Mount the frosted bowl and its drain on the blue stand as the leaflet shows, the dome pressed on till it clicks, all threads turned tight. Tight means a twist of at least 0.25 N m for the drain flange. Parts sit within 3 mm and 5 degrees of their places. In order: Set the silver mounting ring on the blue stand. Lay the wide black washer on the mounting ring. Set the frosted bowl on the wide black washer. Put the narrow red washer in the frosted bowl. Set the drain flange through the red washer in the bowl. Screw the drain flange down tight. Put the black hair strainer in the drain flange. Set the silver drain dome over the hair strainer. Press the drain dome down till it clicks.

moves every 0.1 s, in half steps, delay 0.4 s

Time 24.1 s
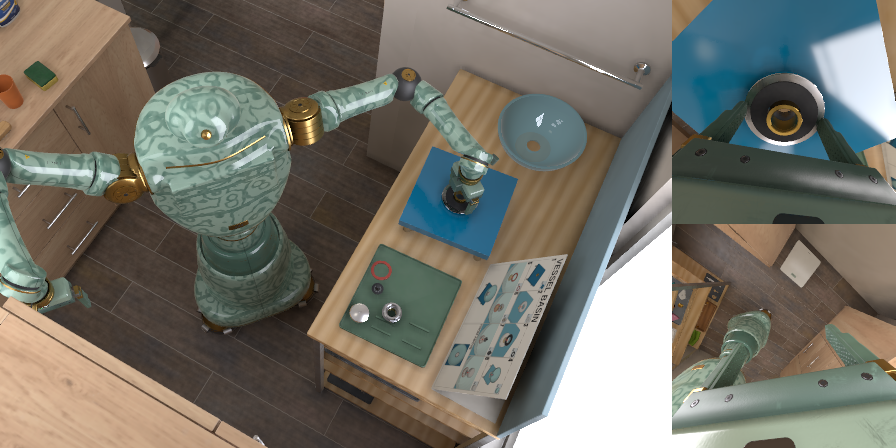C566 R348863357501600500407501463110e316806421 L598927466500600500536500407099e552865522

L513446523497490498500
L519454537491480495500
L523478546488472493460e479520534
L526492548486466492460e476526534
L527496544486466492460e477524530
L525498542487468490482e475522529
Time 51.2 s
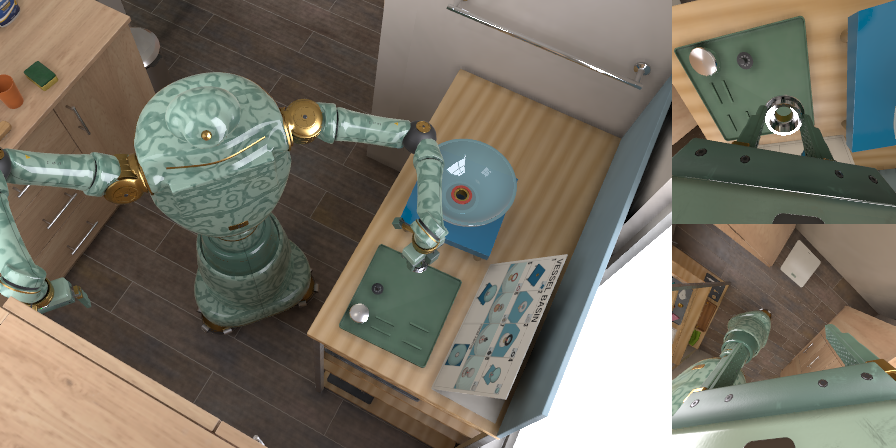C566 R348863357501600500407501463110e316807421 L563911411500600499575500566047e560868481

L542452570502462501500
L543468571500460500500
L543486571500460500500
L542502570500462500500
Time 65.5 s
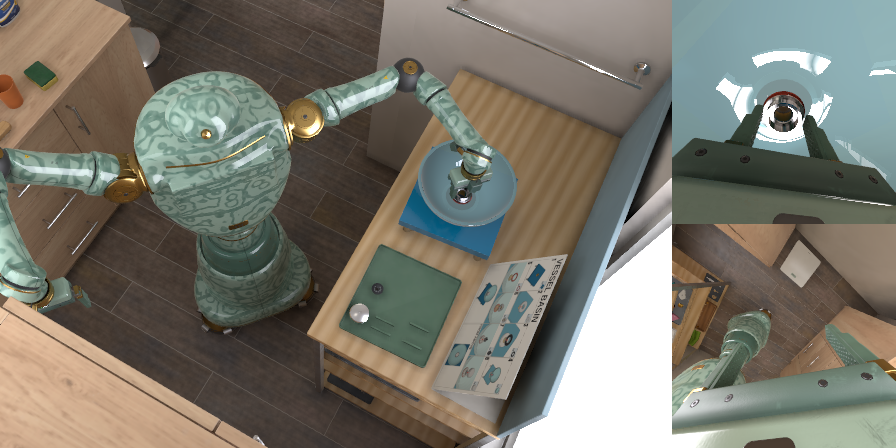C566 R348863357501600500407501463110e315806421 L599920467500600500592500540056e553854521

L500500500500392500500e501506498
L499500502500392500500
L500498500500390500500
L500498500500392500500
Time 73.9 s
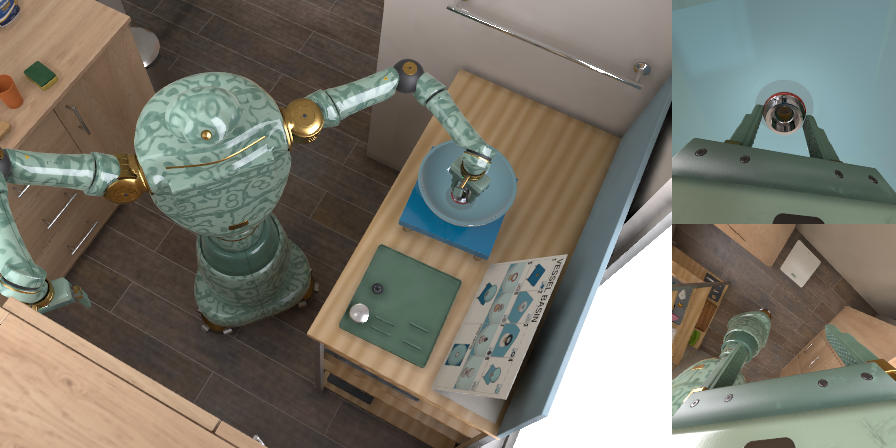C566 R348863357501600500407501463110e316807421 L599921466500600500424500565057e553855521

L500500500500402500500
L500498500500438500500
hold
L500498500500498500500
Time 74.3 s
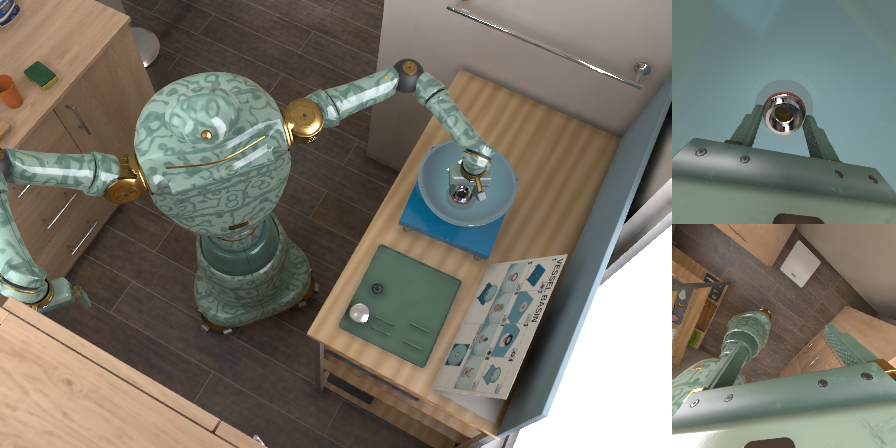C566 R348863357501600500407501463110e316807421 L599921466500600500400500493057e553856521

L500500500500500500473
hold
hold
hold
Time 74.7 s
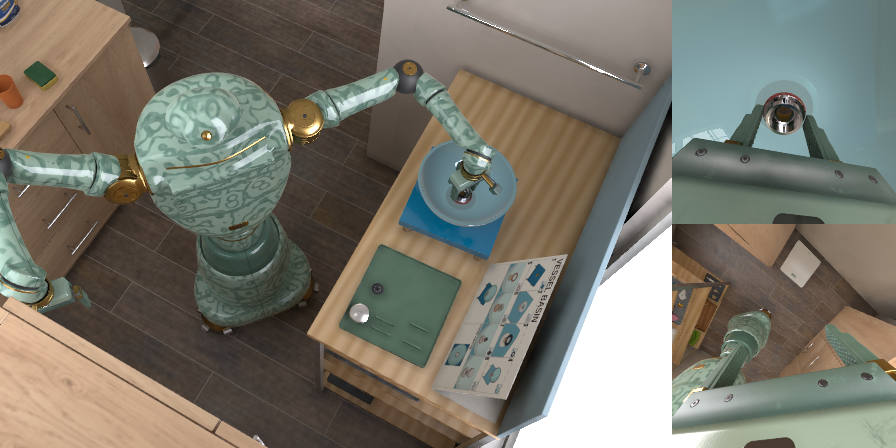C566 R348863357501600500407501463110e316807422 L599921466500600500414500449057e553856521

L499500502500508500500
L499500502500546500500
L499500502500588500500e500506503
L499500502500608500500
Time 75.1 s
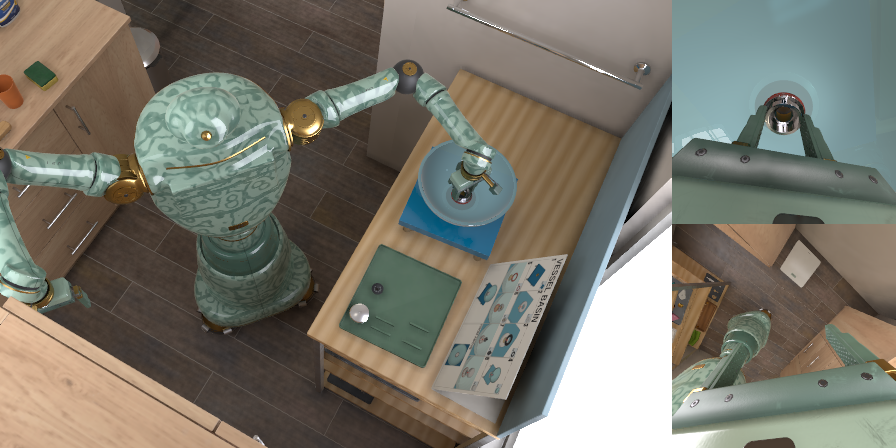C566 R348863357501600500407501463110e316807422 L599920466500600500414500449047e553856521

L502500501500610500500
L502500501500610500500
L502500501502610501500
L502500501502610501500
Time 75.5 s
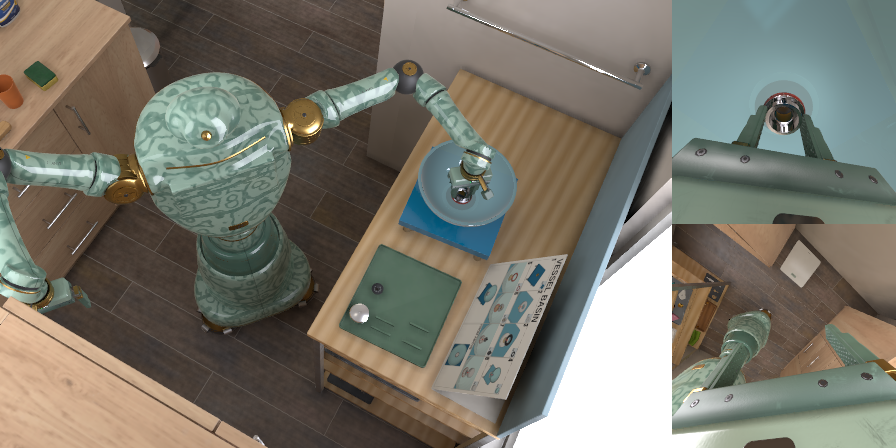C566 R348863357501600500407501463110e316807422 L599921466500600500400500490047e553856521

L502500501502612501500
L502500501502612501500
L502500501502610501500
L502502501502610501500e501504498
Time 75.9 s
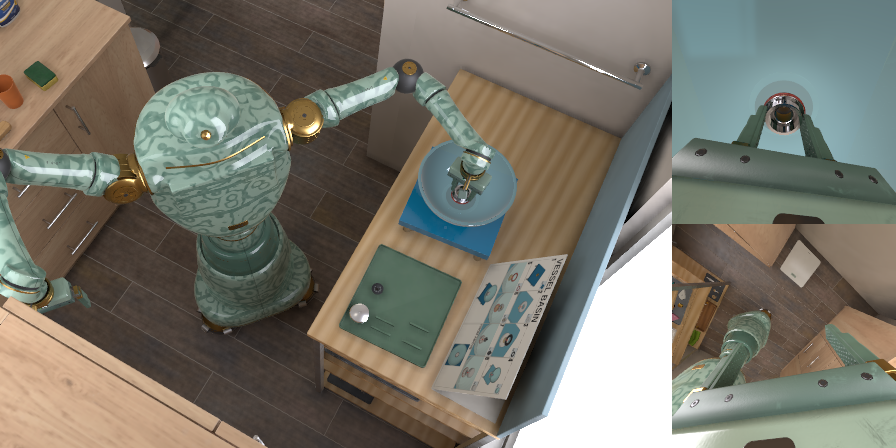C566 R348863357501600500407501463110e316807421 L599921466500600500425500566047e553855521

L502502501501610498500
L503502500501610498500
L503502500500610500500
L503502500500612500500
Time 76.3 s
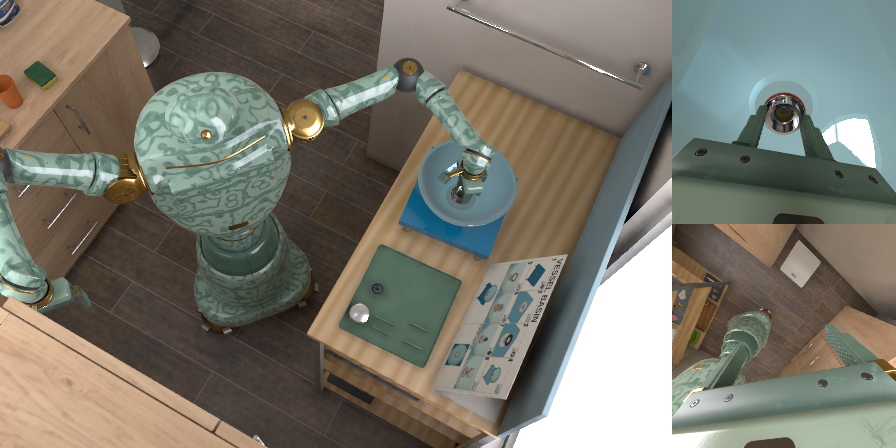C566 R348863357501600500407501463110e316807421 L598921466499600500498500600047e553854521

L503502500500610500500
L501502498500610500500
L501502498500610500500e501502498
L501502498500612500500
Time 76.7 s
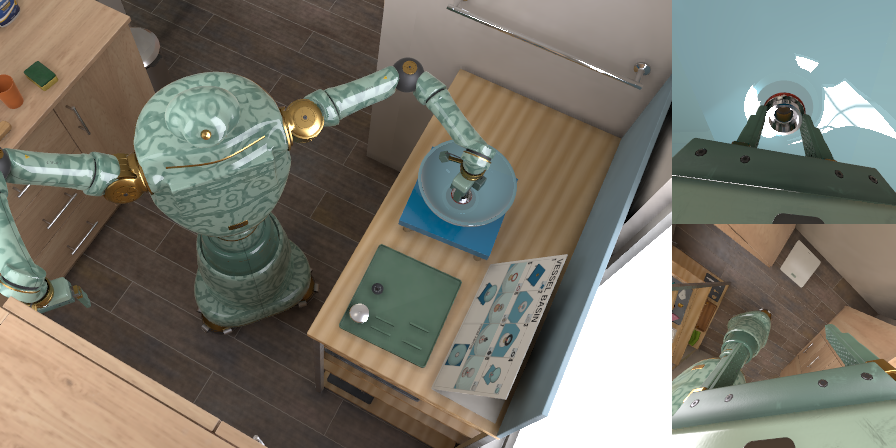C566 R348863357501600500407501463110e316807421 L599921467500600500565500576047e553854521

L501502498500610500500
L500502500500598500500
L500502500500588500500
L500502500502584501500
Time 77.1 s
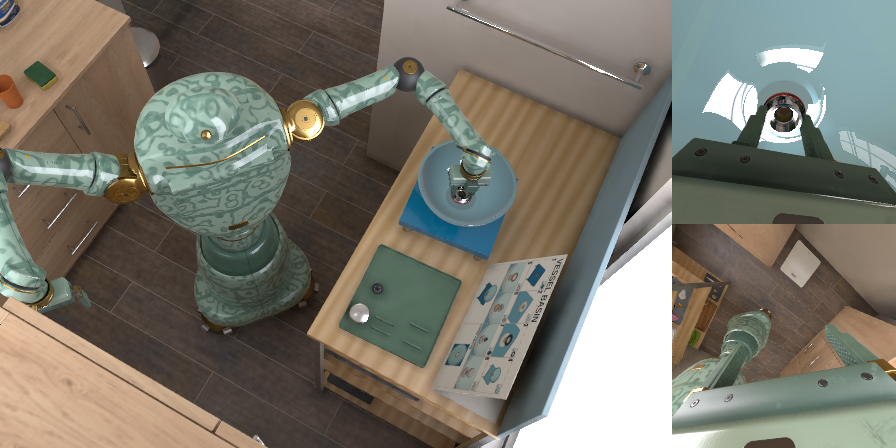C566 R348863357501600500407501463110e316807421 L599921467500600500600500494047e553853521

L500500500500578500500e501502498
L500500500500550500500
hold
hold
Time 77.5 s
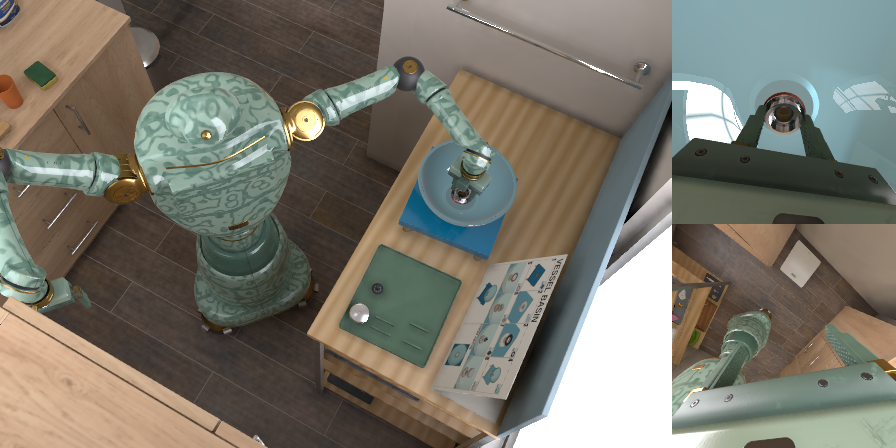C566 R348863357501600500407501463110e316807421 L599921467500600500573500432048e553852521

L498500499500504500500
L500500500500504500510
L500500500500504500509
hold
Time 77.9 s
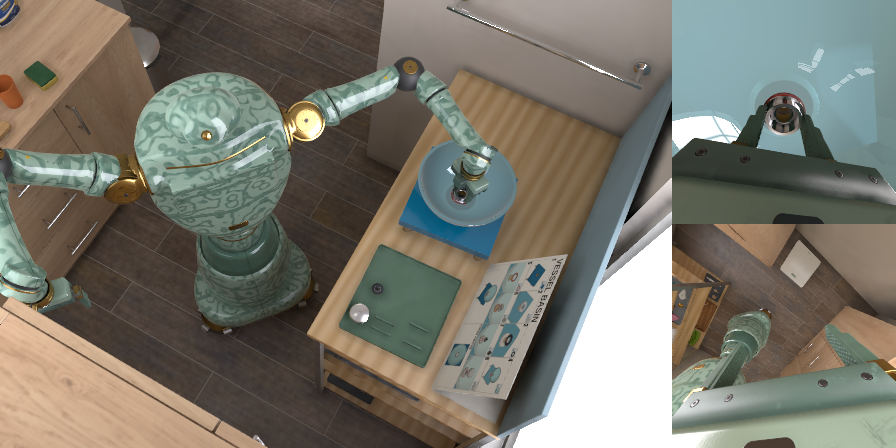C566 R348863357501600500407501463110e316807421 L599921466500600500551500414047e553852521

hold
hold
hold
L491468498
L476436494500500500474
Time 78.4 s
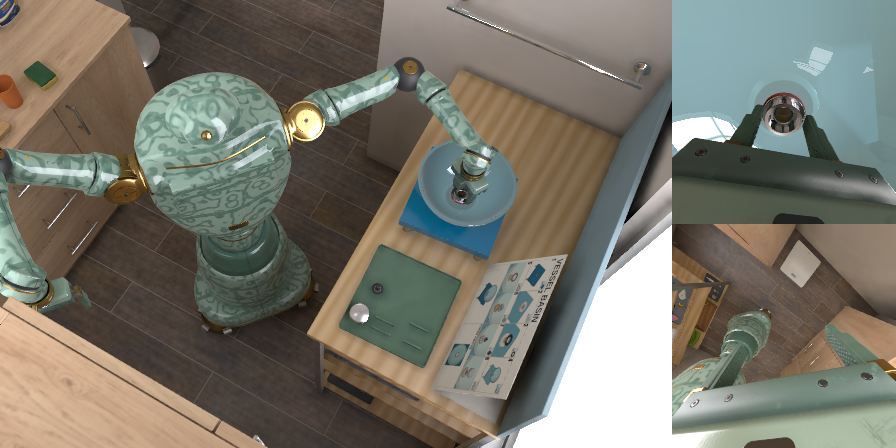C566 R348863357501600500407501463110e316807421 L599921466500600500550500413056e553852520

L451428488
L430434479e488488519
L418440472e491492515
L414446467e494498511
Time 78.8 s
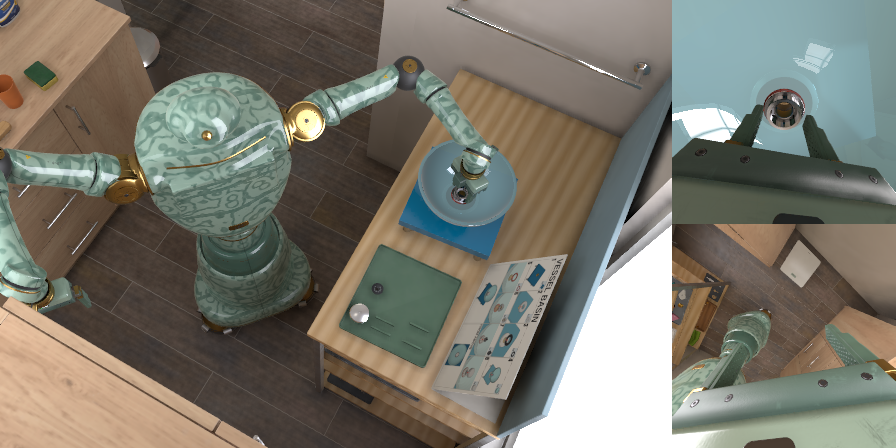C566 R348863357501600500407501463110e316807421 L598917466500600500550500413056e552852521

L412460460
L409476450
L413496443
L416516438
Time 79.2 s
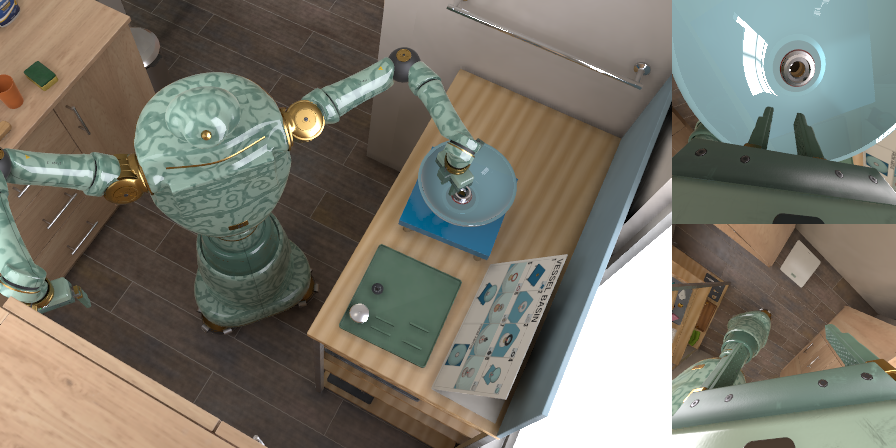C566 R348863357500600500407501463110e316807421 L583903461501600500549500413030e550849525

L424536434
L431546432499500502500
L438552427
L445552424
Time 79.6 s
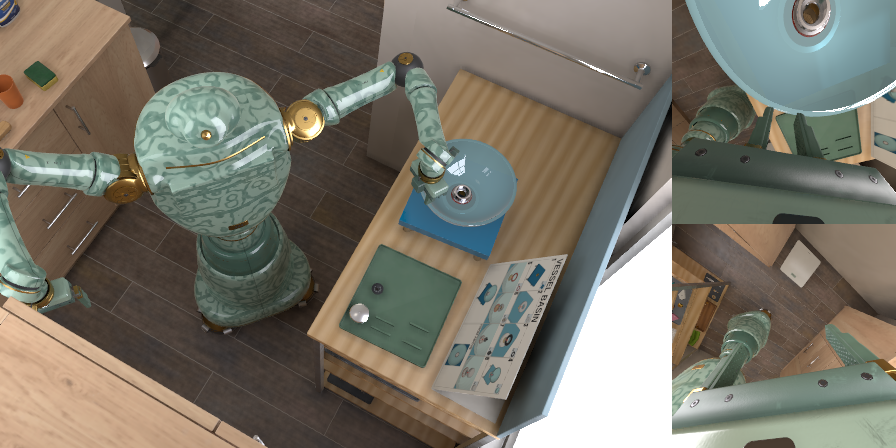C566 R348863357501600500407501463110e316807421 L564899450501600500550500413030e552850522

L450552421
L455552417
L461552417e504546412
L466550416
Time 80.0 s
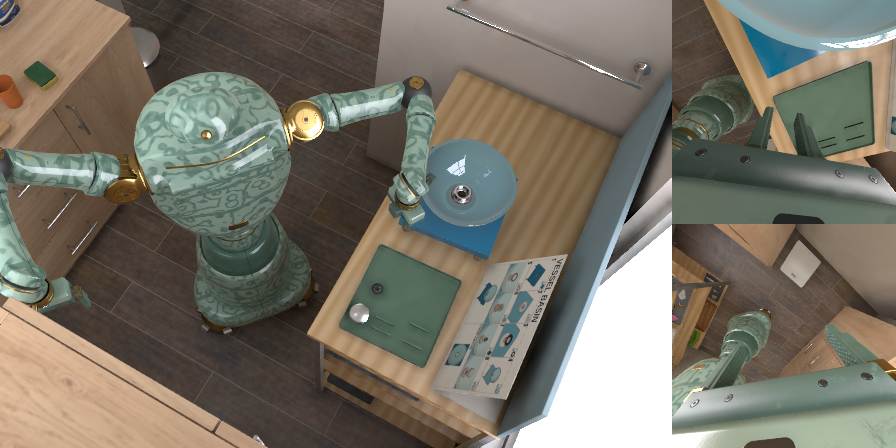C566 R348863357501600500407501463110e316807421 L550909435500600501550500413030e558858509

L474548416497500500500
L479550423
L485550441
L494544462
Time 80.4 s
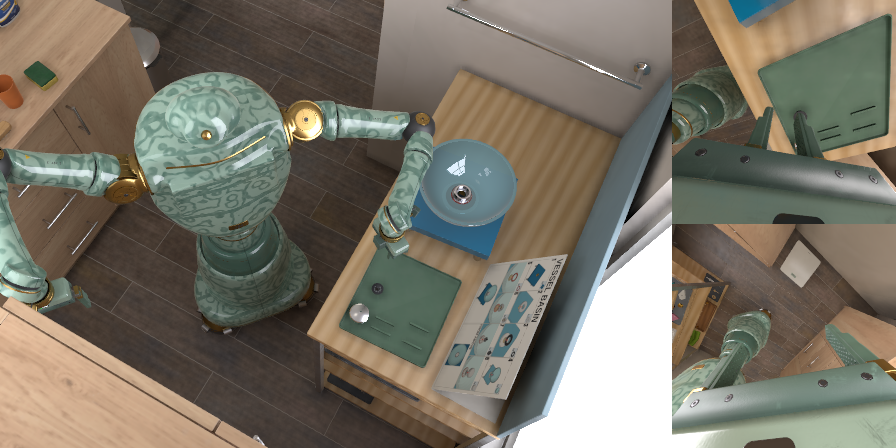C566 R348863357501600500407501463110e316807421 L541921417500600501550501413030e560869489

L499528482
hold
L500500500
hold
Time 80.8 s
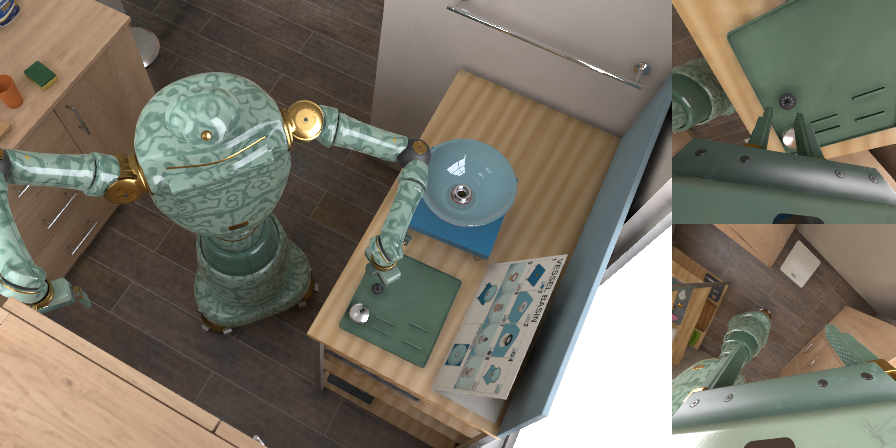C566 R348863356501600500407501463110e316807421 L537931402500600501550501413030e558877473

L500502500
L500516503
L502532504
L502536504
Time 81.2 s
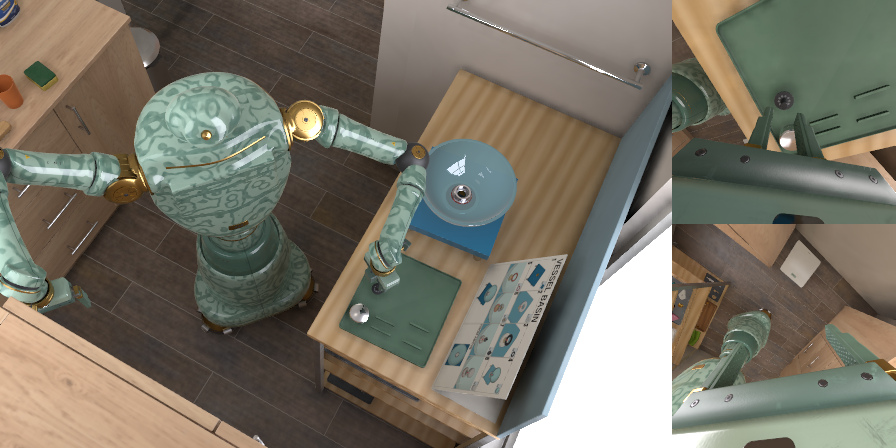C566 R348863357501600500407501463110e316807421 L536934401500600500550500413030e557879471

L500532503
L499526502
L500520500
L500510500
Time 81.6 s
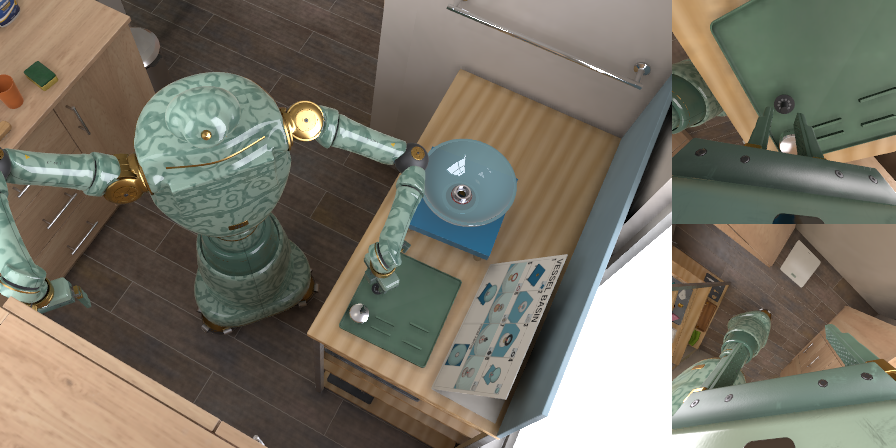C566 R348863357501600500407501463110e316807421 L537938401500600500550500413030e556881471

hold
hold
L499498502500500500470
hold
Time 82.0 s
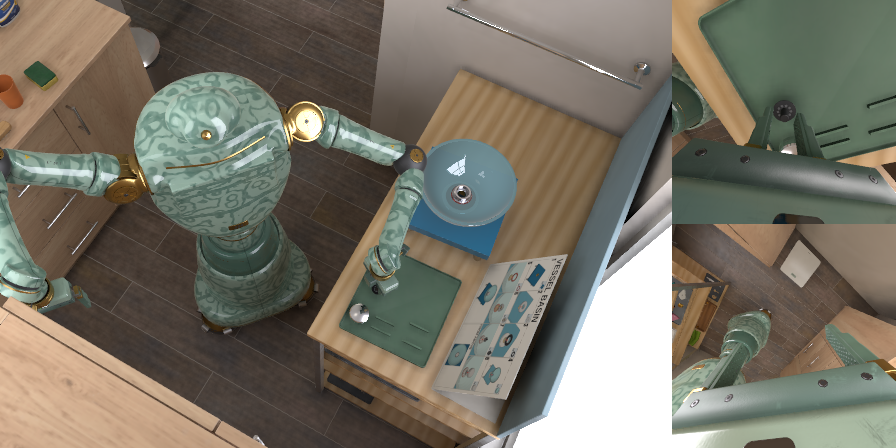C566 R348863357501600500407501463110e316807421 L537944401500600500550500413030e556883471

L500500500
hold
hold
hold
L502470504
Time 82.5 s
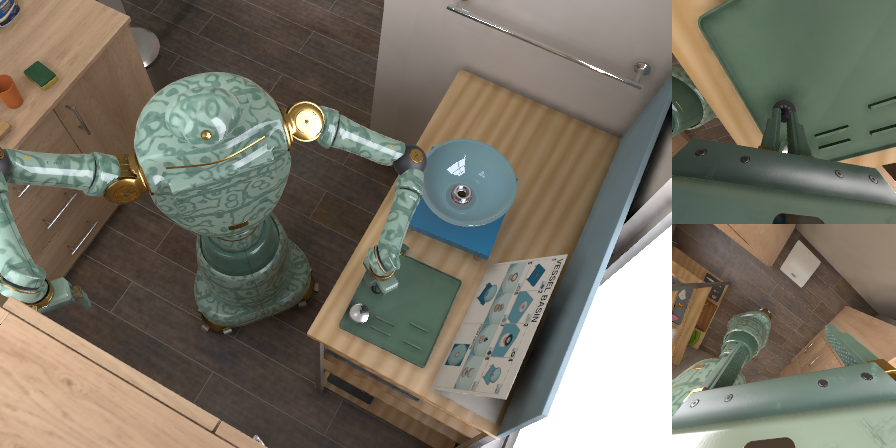C566 R348863357501600500407501463110e316807421 L537944402500600500550500413010e556884471

L508438509
L526422525
L541420542
L548422552
L553424556
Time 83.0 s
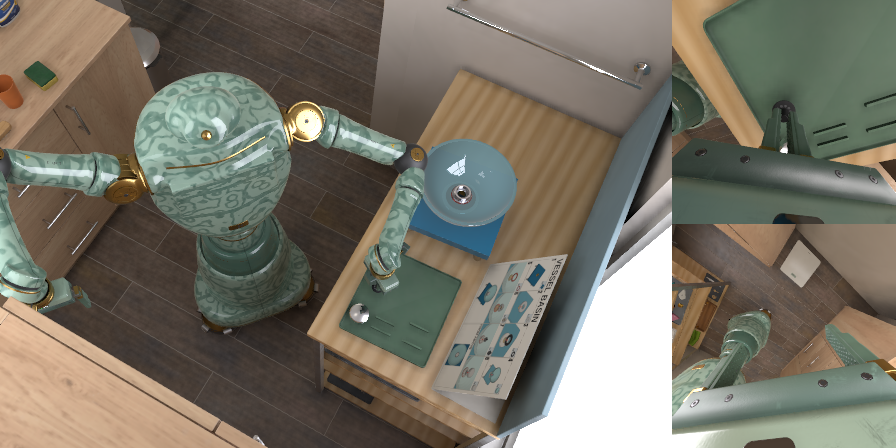C566 R348863357501600500407501463110e316807421 L537939402500600500550500413010e556882471

L554428557
L554426557
L554426557
L554428557
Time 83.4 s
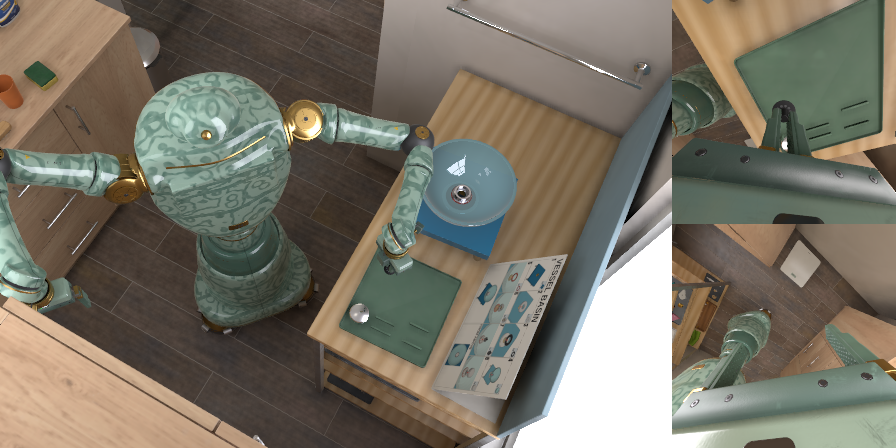C566 R348863357501600500407501463110e316807421 L546923411500600499550499413010e560873480

L554428557
L556428558
L558436560501500498500
L562448563
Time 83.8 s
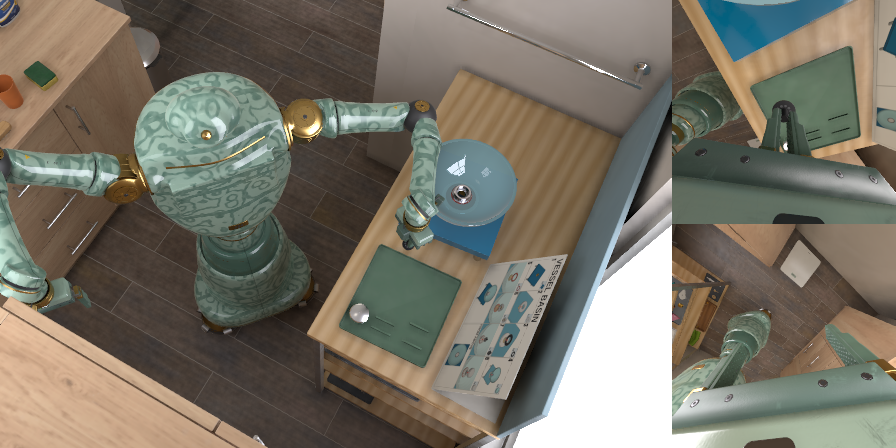C566 R348863357501600500407501463110e316807421 L557907423500600499550500413010e560863494

L569472571
L574498575
L571522575503500500500
L568536573
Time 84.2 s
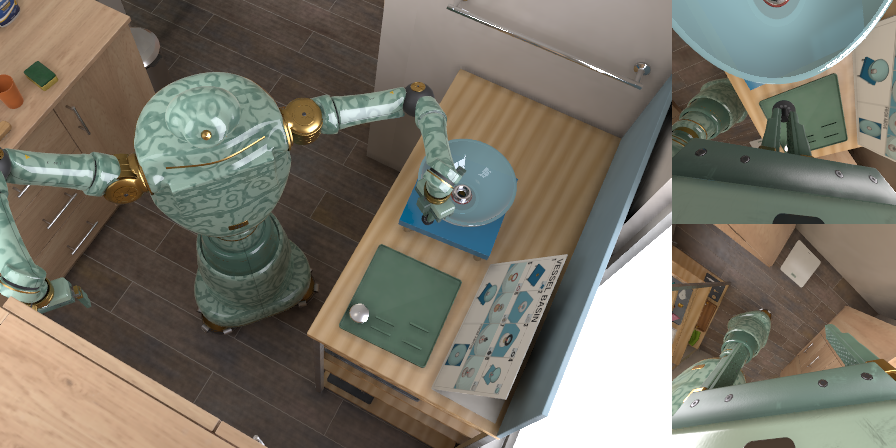C566 R348863357501600500407501463110e316807421 L570892436500600499549499413010e559858504

L566544569
L561544565
L554542557
L545540547
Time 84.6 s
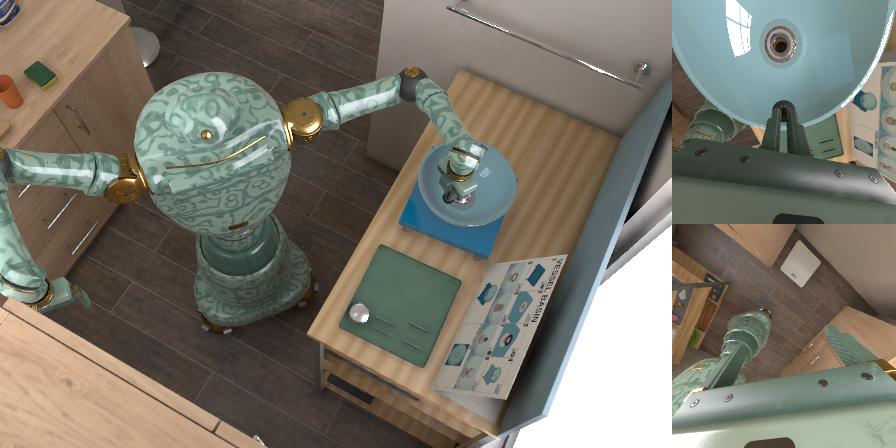C566 R348863357501600500407501463110e316807421 L585893452499600500549500413010e556855514

L530538533
L519532522
L510518510
hold
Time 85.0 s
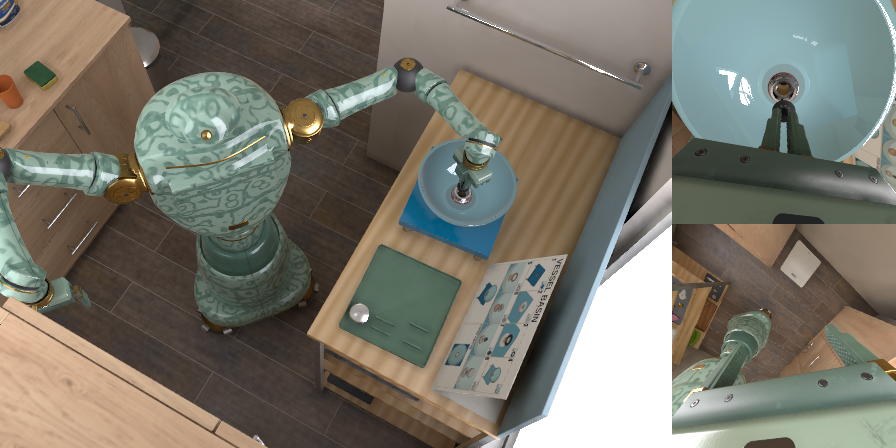C566 R348863357501600500407501463110e316807421 L597903465500600500549500413010e553854521

hold
hold
hold
L487504490
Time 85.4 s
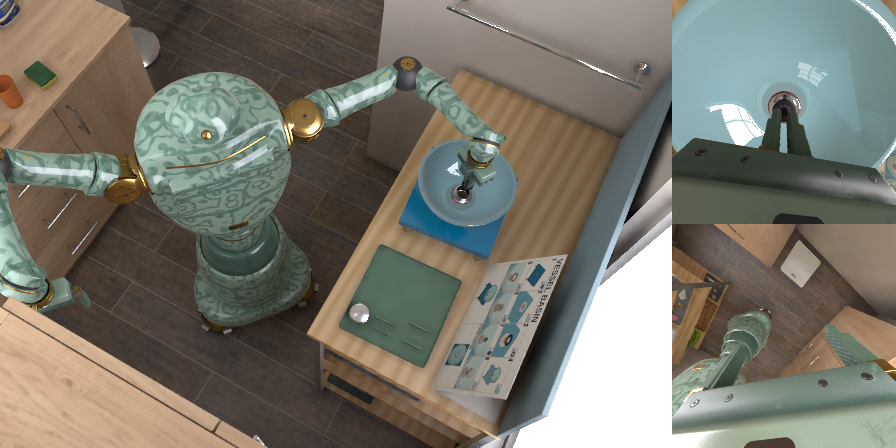C566 R348863357501600500407501463110e316807421 L601908469500600500549500413010e552854522

L479510481
L484518485
L495526494e502508497
L502522501e501508498
L504514505e500508503
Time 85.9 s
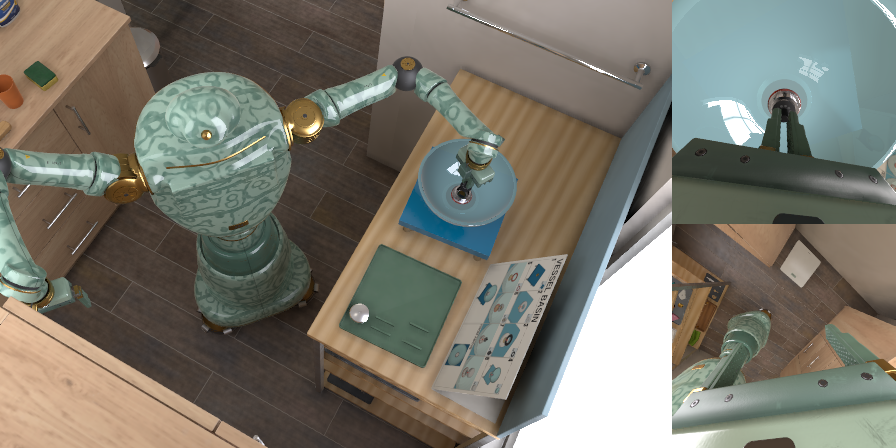C566 R348863357501600500407501463110e316807421 L599909467500600500550500413010e552854522

L504510505e499504502
L502510501
L499518502
L498522499
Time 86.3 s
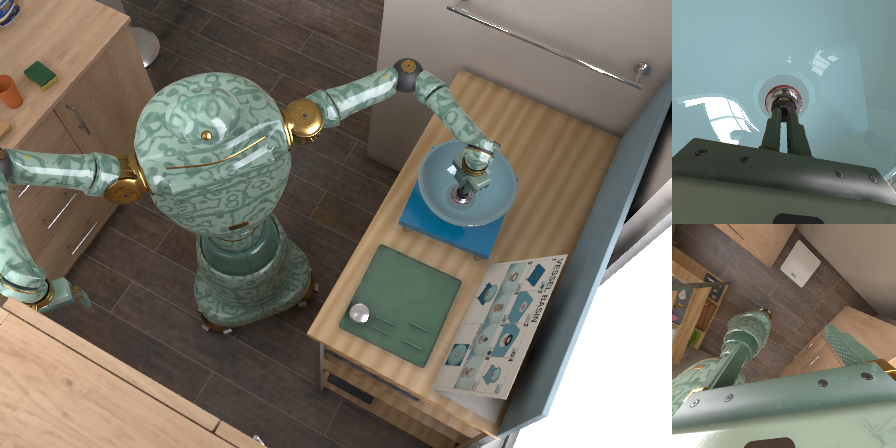C566 R348863357501600500407501463110e316807421 L598914466500600500550500413010e552855522

L498514499
hold
hold
hold
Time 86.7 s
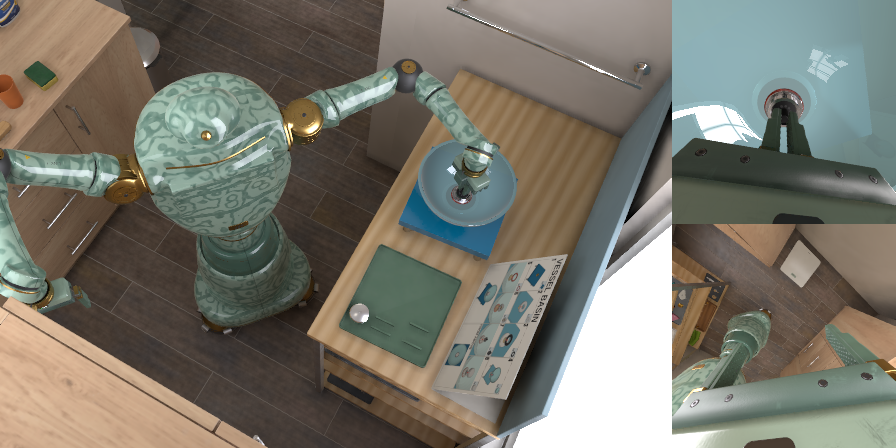C566 R348863357501600500407501463110e316807422 L599916466500600500550500413010e552856522

L500500500500500500512
hold
hold
L499500502
hold
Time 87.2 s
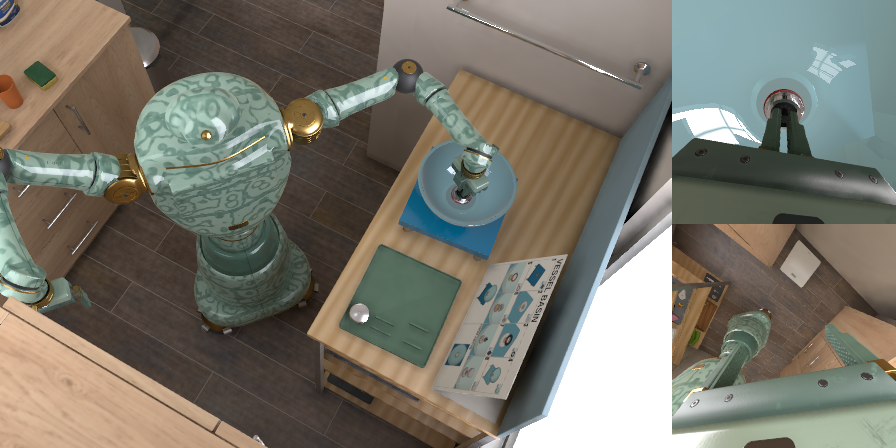C566 R348863357501600500407501463110e316807421 L599918466500600500550500413010e552856521

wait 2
L493468492
L485436481500502500540
L465430460500506500540
L445440440500510500540
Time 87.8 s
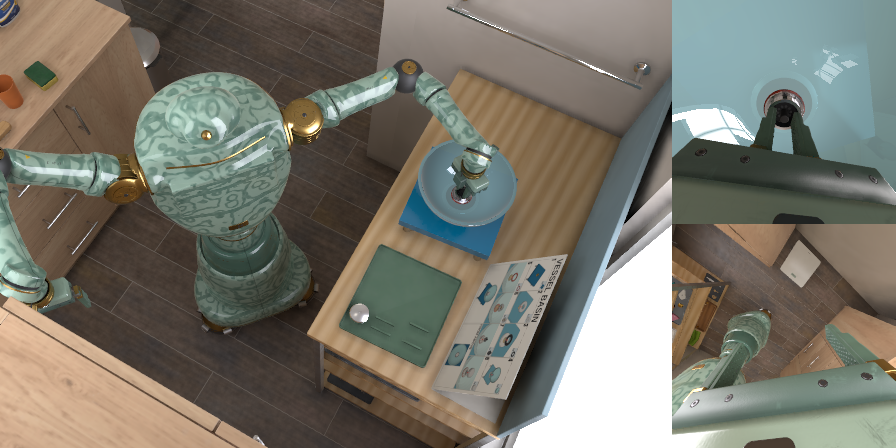C566 R348863357501600500407501463110e316807421 L598918466500600500550500413022e552856522

L437448431500512500540
L433456426500514500540
L430472423500516500534
L427488421499516502500
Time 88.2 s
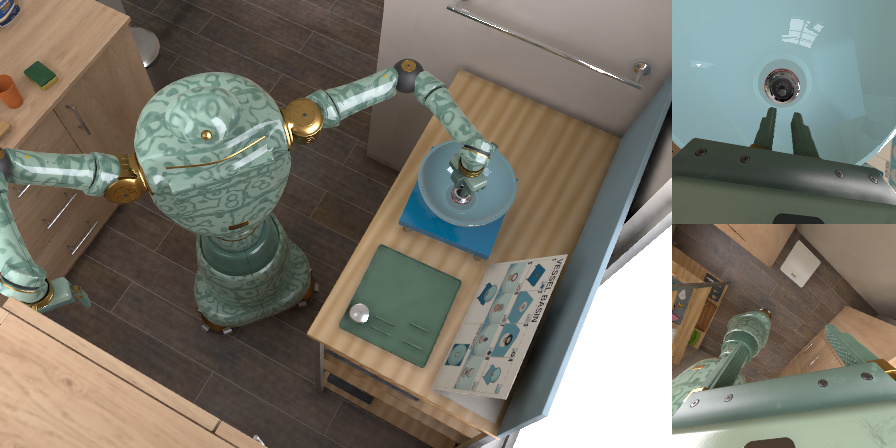C566 R348863357501600500407501463110e316807421 L593906460500600500547500412022e553855521

L429504422499516502500
L429516422499516502500
L430530423500516500500
L432540427500516500500e512516436
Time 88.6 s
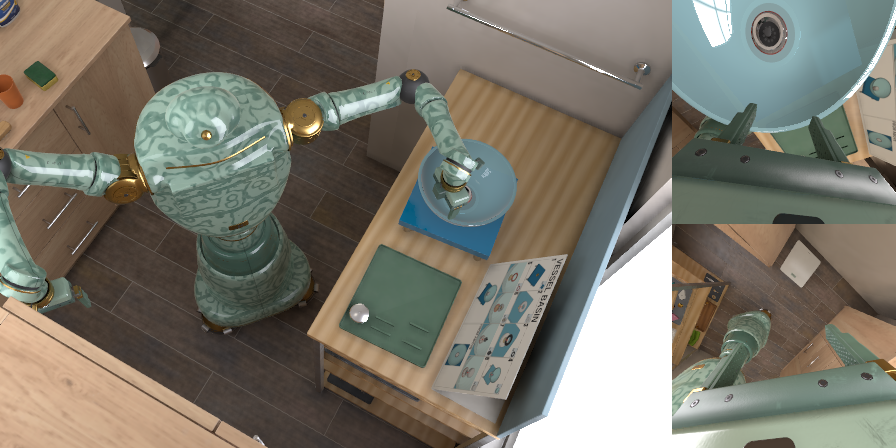C566 R348863357500600500407501463110e316807421 L578899444501600500537500407074e556856513

L434548429499516502500
L434548429499516502500
L434550431499516502500
L435548430499516502500
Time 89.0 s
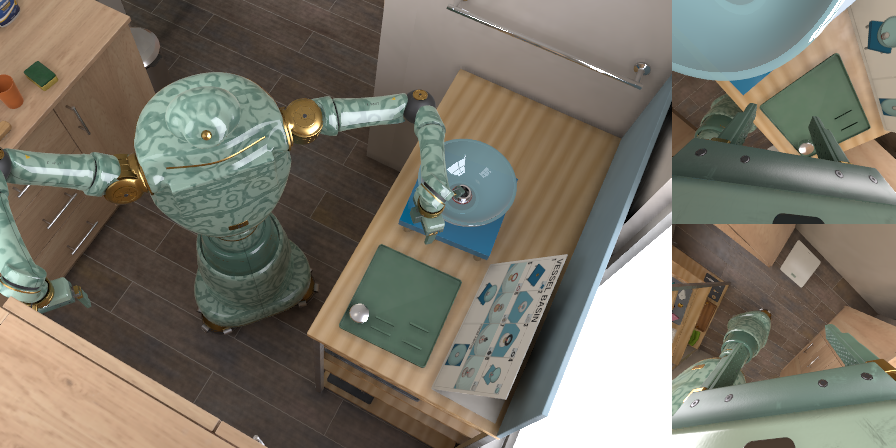C566 R348863357501600500407501463110e316807421 L563903427501600500526500403074e560860500

L435548430499514502500
L434548429498514499500
L434548429498516499500
L435548430499514502500
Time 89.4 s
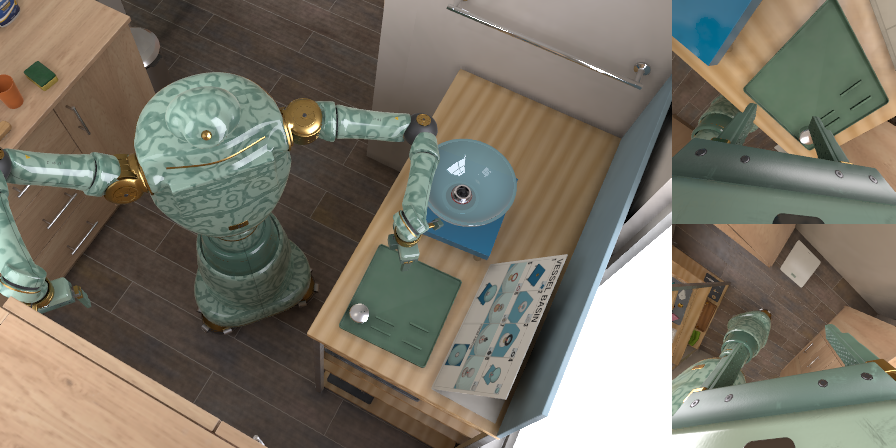C566 R348863357501600500407501463110e316807421 L549914412500600500514500401074e561865485

L439548432499510502500
L443548436497508500500
L457548451
L473544469
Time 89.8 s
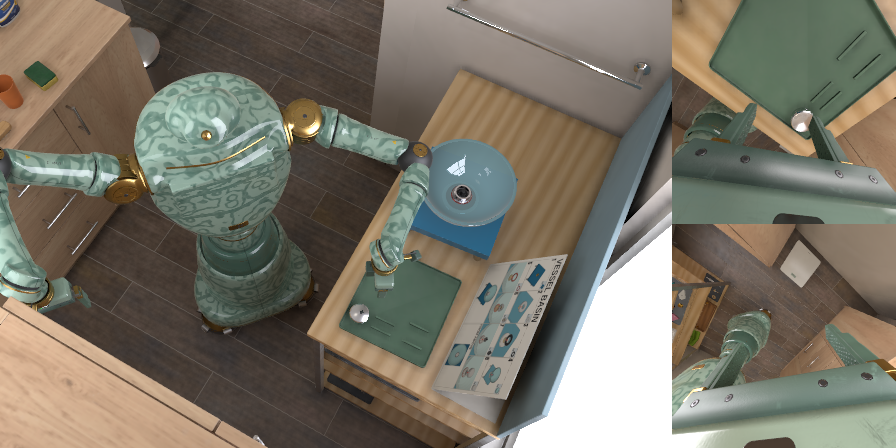C566 R348863357501600500407501463110e316807421 L535925396500600500502500400074e557872467

L488526486
hold
hold
hold
